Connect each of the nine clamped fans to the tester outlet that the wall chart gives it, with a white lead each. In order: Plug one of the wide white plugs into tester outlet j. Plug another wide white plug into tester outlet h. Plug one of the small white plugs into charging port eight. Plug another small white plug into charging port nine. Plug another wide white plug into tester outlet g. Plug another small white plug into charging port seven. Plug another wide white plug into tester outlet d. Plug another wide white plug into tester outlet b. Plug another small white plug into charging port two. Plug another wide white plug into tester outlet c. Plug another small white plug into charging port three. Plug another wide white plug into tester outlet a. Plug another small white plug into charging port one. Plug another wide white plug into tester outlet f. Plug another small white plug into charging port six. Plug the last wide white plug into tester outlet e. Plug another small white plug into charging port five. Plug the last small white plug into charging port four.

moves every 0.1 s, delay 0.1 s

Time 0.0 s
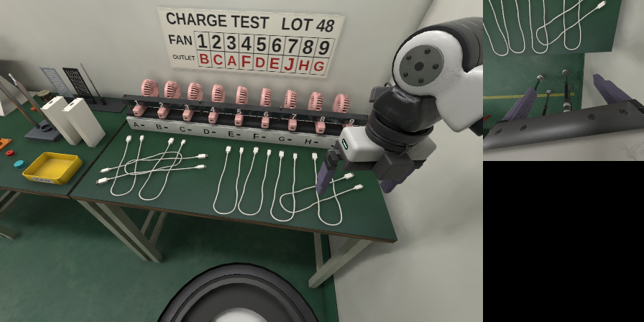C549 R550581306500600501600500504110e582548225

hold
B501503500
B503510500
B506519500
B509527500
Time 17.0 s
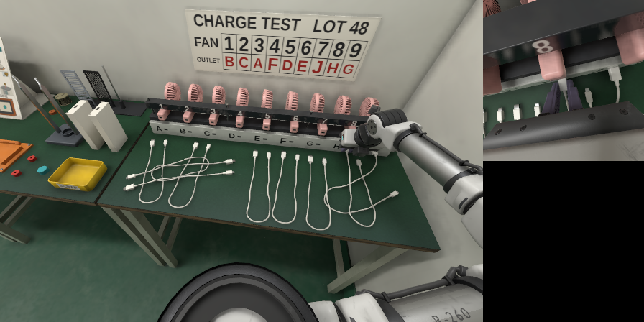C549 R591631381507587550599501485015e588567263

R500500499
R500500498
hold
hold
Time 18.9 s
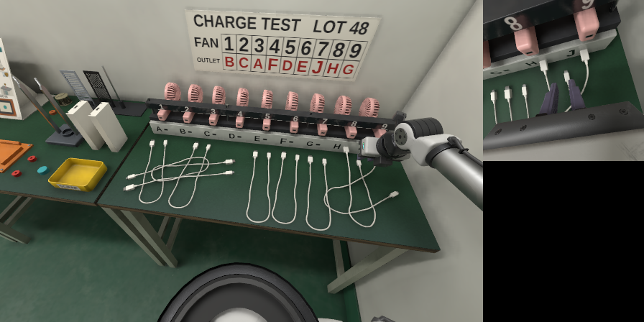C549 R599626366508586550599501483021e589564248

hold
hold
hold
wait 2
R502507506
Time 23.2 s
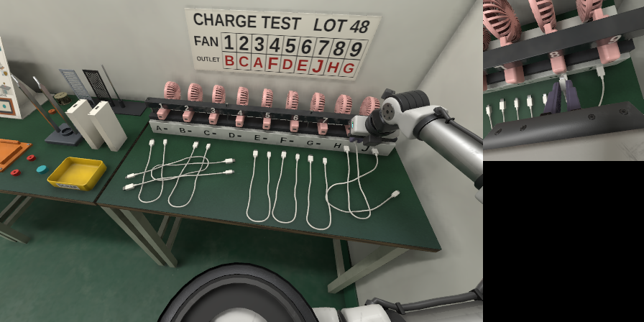C549 R590615377507585551599501485011e588559257

R501500510
R501500511
R502500510
R501500506
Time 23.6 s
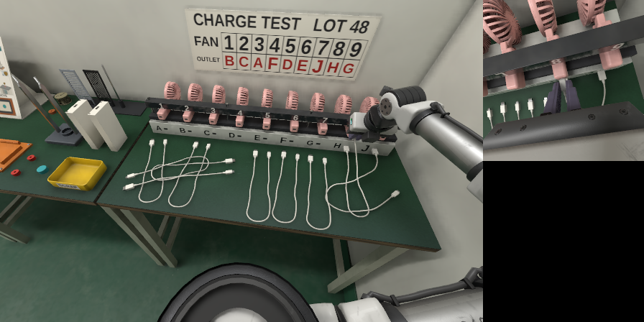C549 R591615380507586550599501485011e587559261

R501500502
R500500499
R500500498502500500500e500497496
Re500497497
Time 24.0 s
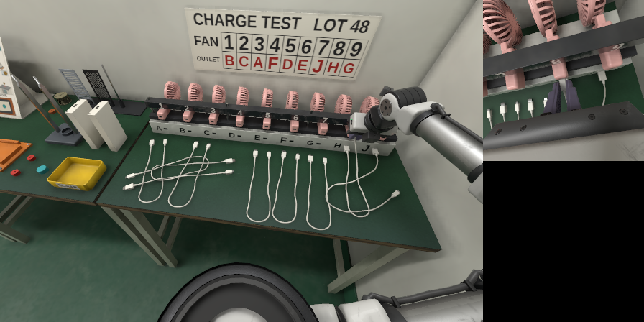C549 R591615380507585552599501485011e588560260

hold
hold
R500499500500500500510
hold
hold
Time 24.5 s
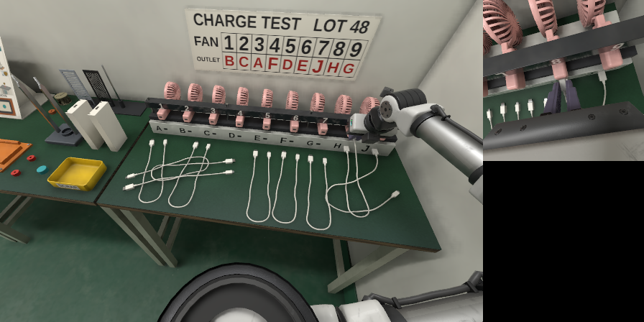C549 R591616380507585552599502485011e588559259

hold
hold
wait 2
R499491494
R497481487
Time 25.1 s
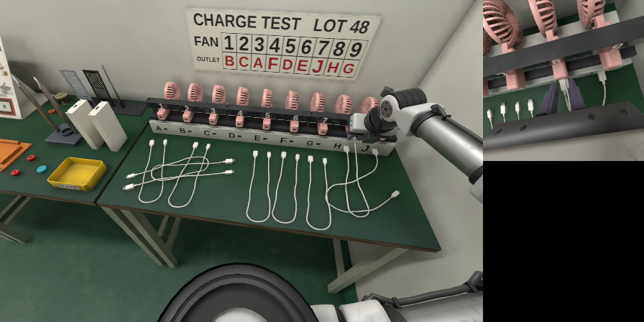C549 R591615379507585552599502485021e588559259

R487475478499501500500
R475480472499502500500e495478476
R463498473499503500500e495481480
R457518478499503501500e497490489
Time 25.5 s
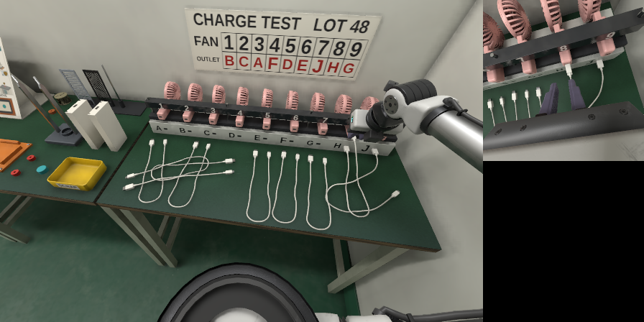C549 R584606370508585551598501483021e586552251

R465534488499503501500e500500501
R478540497499502501500e503510509
R489535503e504514511
R497526504e503512509
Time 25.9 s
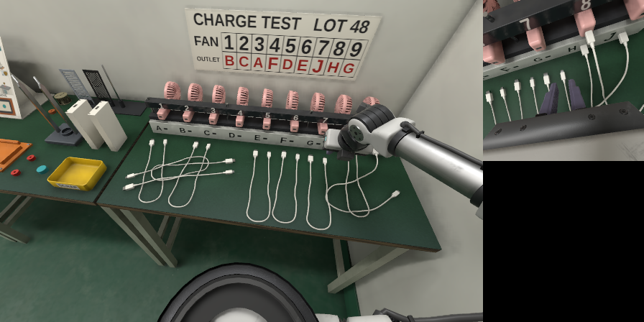C549 R571621366509586550598502479021e586552250

R501516503
R500508502
R500503501
hold
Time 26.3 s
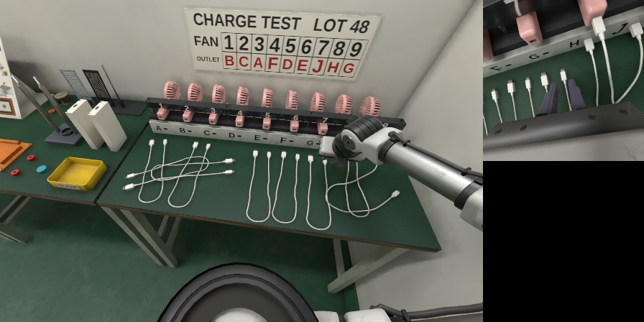C549 R571627367509586550598502479021e587556253

hold
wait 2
R501506506
R502513511
R502519513500499500500
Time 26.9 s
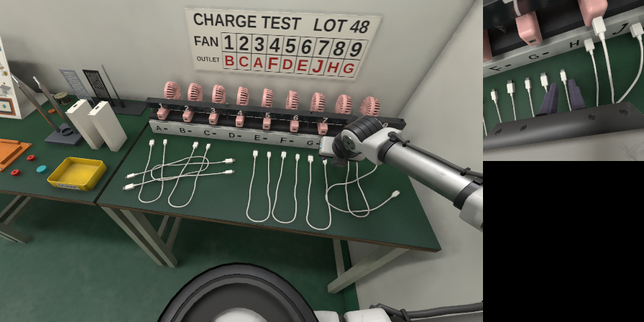C549 R571627368509586550598502479021e587556254

R502520511500499499500
R501518506e500507511
R501512503e500504506
R501506501
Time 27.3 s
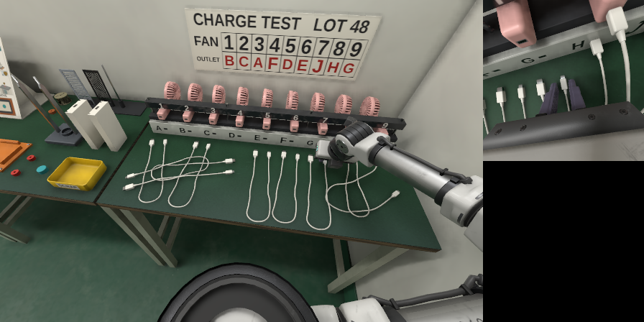C549 R572635372509586550598501480021e588561259

R500502500
hold
R500502500500500500479
hold
hold
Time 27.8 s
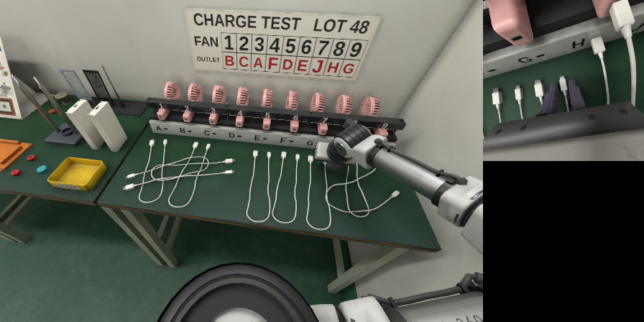C549 R572637373510586550598501480021e588562260

hold
hold
hold
hold
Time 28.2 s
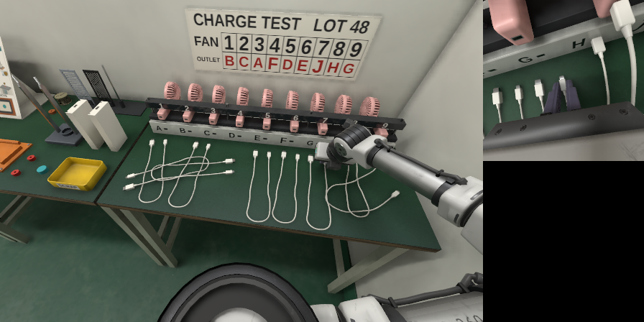C549 R572637373510586550598501480011e588562260

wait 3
R500489500
R501475500
R503459500e496478494
R508450500e495475491
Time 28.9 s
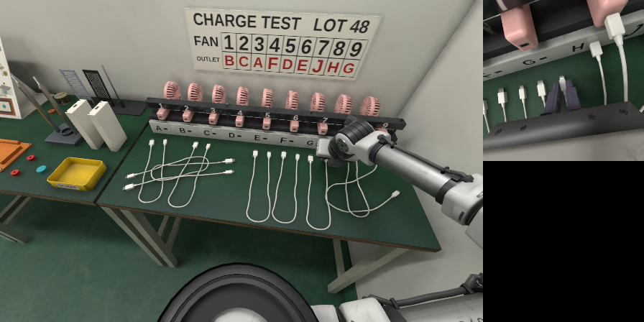C549 R572632373509586550598501480011e588560258

R519447499e495478488
R532453497500499500500e497487486
R546472495500498500500e501501486
R556492494500498500500e504512488
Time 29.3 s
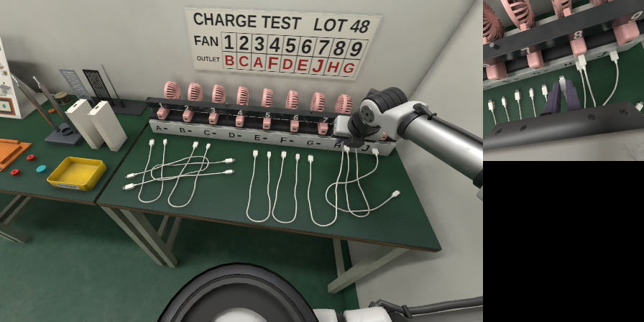C549 R580611372509586550598501481011e586551254

R559507495501498500500e506521492
R555514495501498500500e506524497
R545515497e504520501
R533512501e503516506
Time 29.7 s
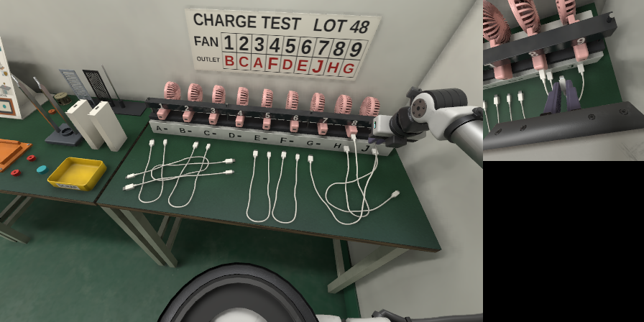C549 R600610370507586551599502484011e588559250

R520508504500499499500e501509506
R511505505
R504503505
R500502504
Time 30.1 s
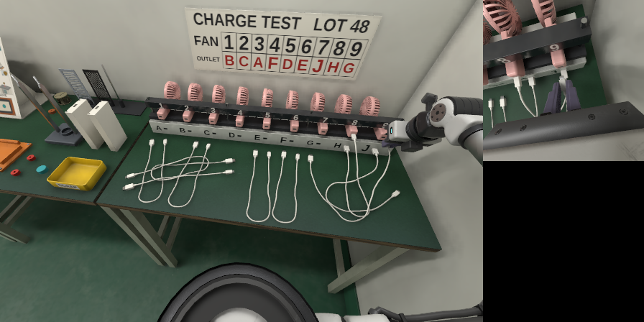C549 R613615370507586551599501485011e589563253

R500501502
hold
hold
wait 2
R501500504
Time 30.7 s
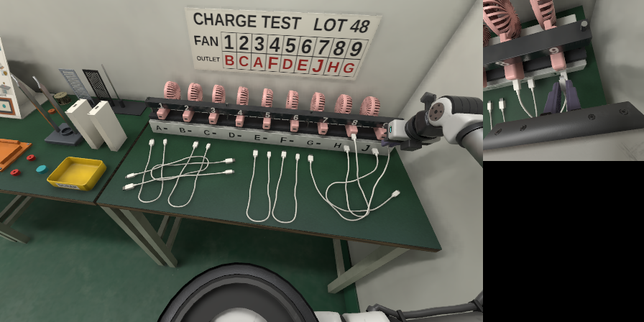C549 R613615371507586551599501485011e589563254

R502500508e500498508
R501500510
R501500510501500500500
R502501510
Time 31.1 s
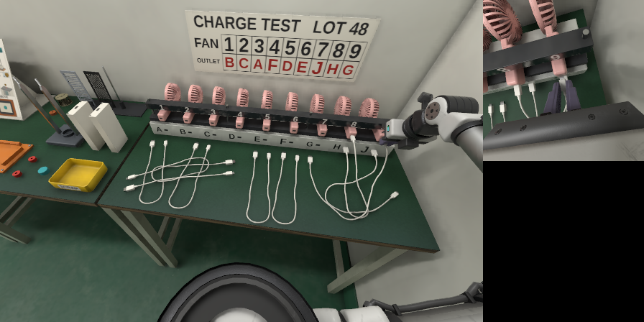C549 R614617375507586551599501485011e589565257

R502500511
R502500511
R501500507
R501500502
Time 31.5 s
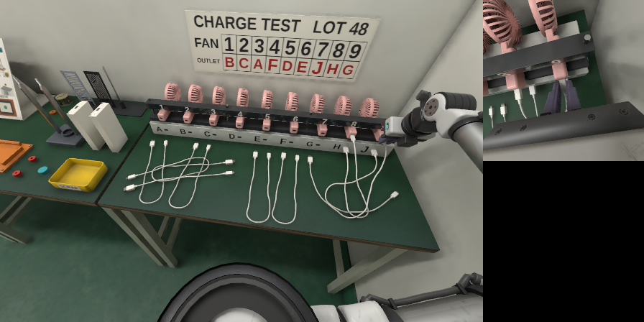C549 R614617377506586550599502485011e589566260

R500500499
R500500498
hold
hold
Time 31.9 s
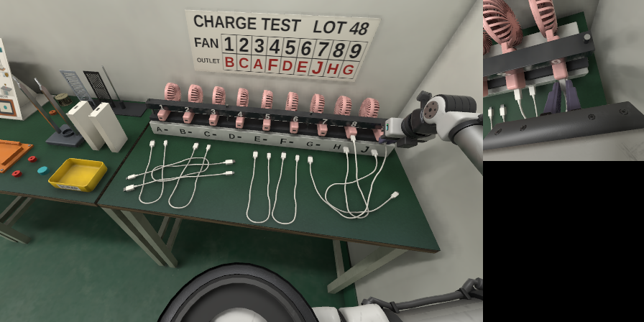C549 R614617376507585552599501485011e589566258

R500500500499500500510
hold
hold
hold
hold
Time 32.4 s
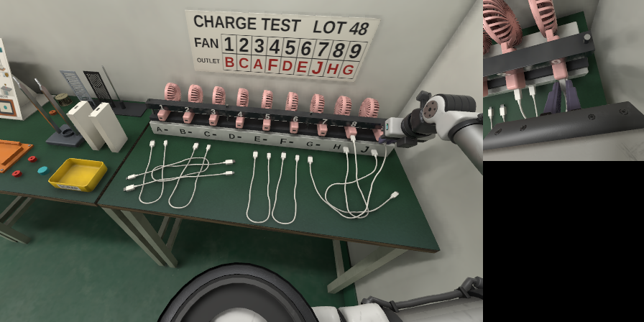C549 R614617376507585552599501485011e589566259

hold
hold
hold
R499489494
R496478487e499485486
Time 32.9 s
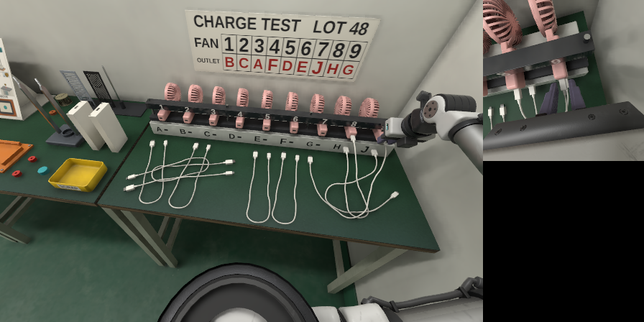C549 R614617376507585551599501485021e589566259

R483471482500501500500e498479479
R467474480500501500504e496475475
R452488485500501500500e495477480
R441502492500502501500e495481489
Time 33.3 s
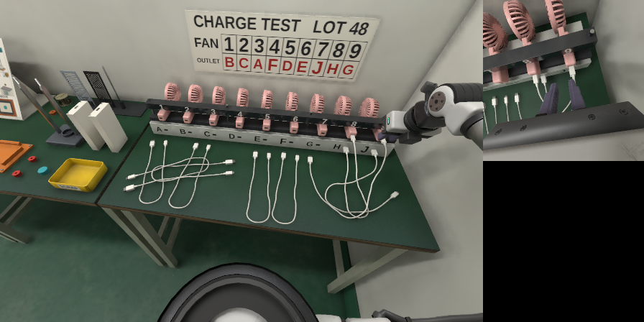C549 R607607369508585551599501484021e588558250

R436510496499502501500e496485498
R436511497499502501500e496485504
R436512497e498492508
R438515498499501500500e502506513
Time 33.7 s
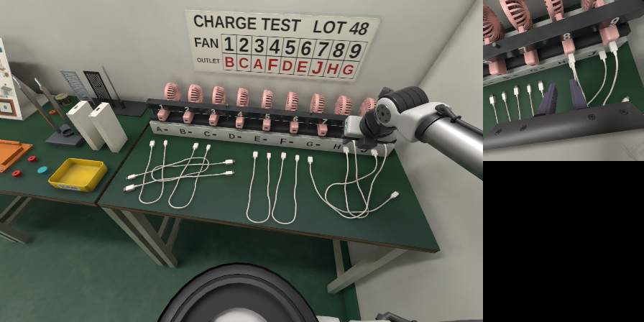C549 R578610367509586550598501481025e586550248

R450526501e504514518
R466535505500501501500e503516522
R483534507e503516517
R494527506e502514512
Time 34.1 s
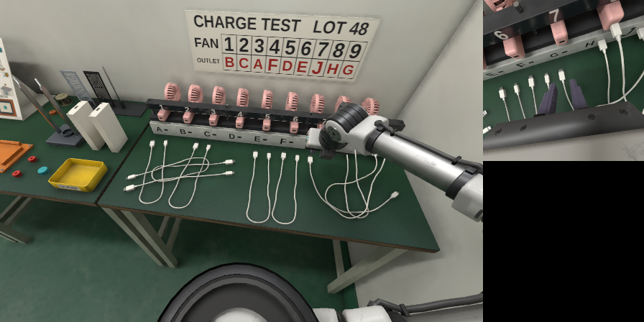C549 R559621368510586550598501479025e587554255

R500518504
R501509502
R501503501
hold
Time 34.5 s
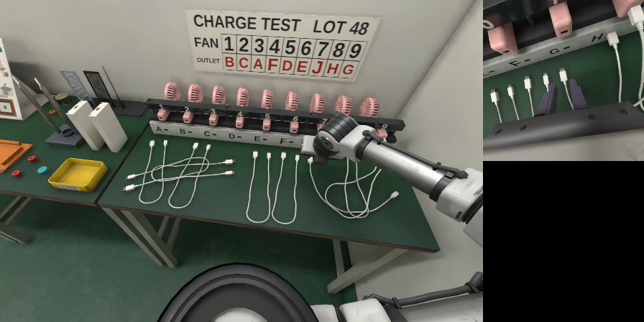C549 R559628369509586550598502479025e587558259

hold
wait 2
R501506506
R502513511499499499500
R502519513
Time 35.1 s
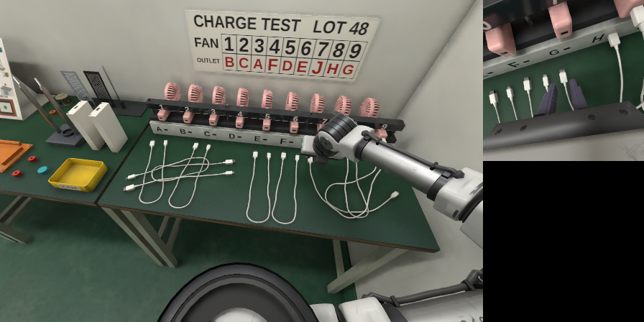C549 R559629371509586550598502479025e587559260

R502521511500499500500
R501518506e500510508
R500513502
R500506501
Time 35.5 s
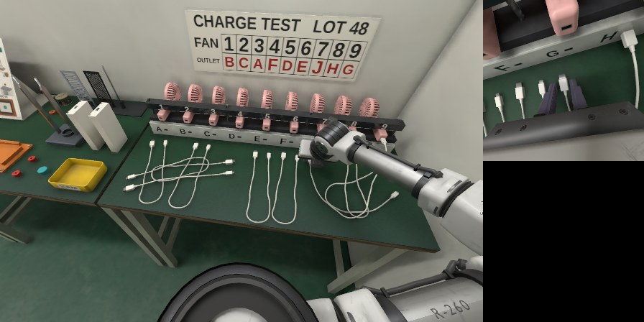C549 R560637375509586549598501480025e588564265

hold
hold
R500502500500500500475
hold
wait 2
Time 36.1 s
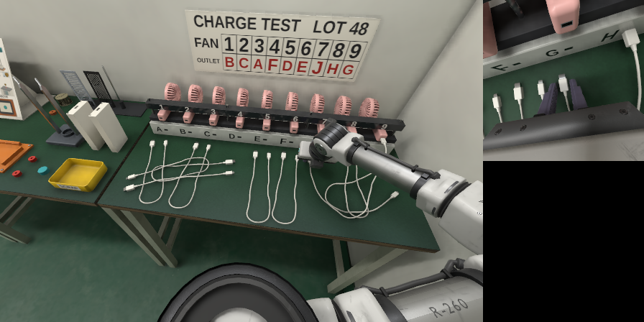C549 R560638375509586550598501480021e588565265

hold
hold
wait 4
R501490501
R505479502500499500500
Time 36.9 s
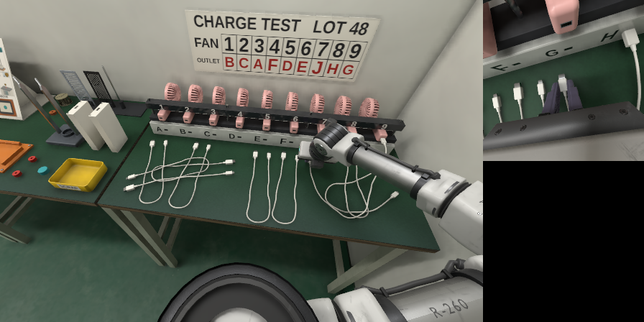C549 R560638375509586550598501480015e588565265

R514479504500498500500
R520487507501496500500
R516497509
R508503508e499501506
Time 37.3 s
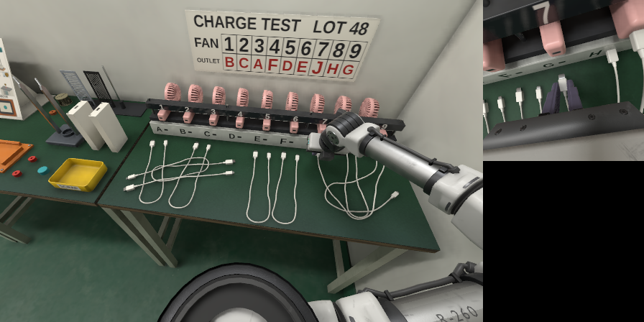C549 R566631377507586551599501484015e588562263

R502504506
R501502504
hold
hold
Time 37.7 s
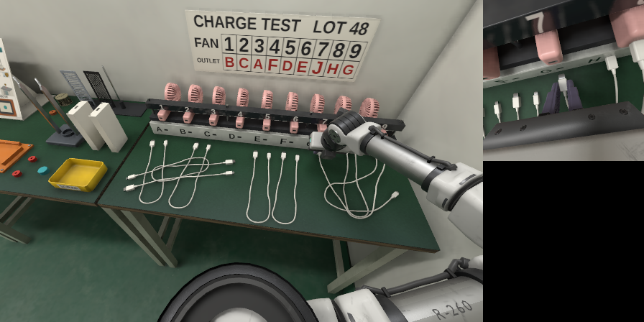C549 R567632379507586551599501485015e587563265

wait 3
R500500504
R500500509
R501500511
R501500511
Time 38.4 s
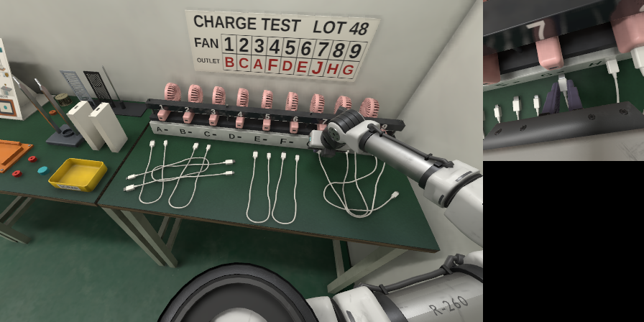C549 R567632382507586551599501484015e587563266

R502500511
R502500513
hold
hold
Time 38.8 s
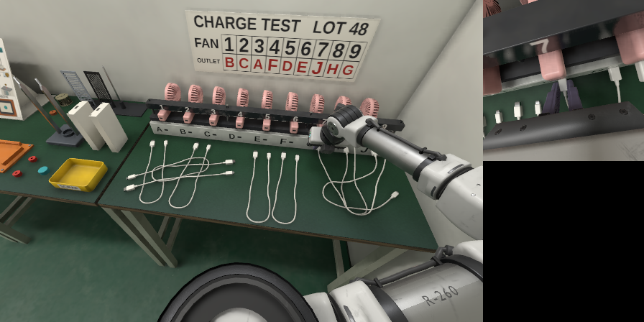C549 R568632385507587549599501484015e587564271

R501500503
R500500500
R500500499
hold
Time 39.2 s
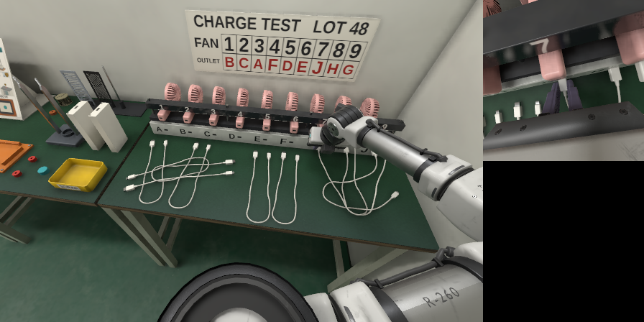C549 R568632384507586551599501485015e587564270

hold
hold
R500500499
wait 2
R500500499500500500510
R500500500
hold
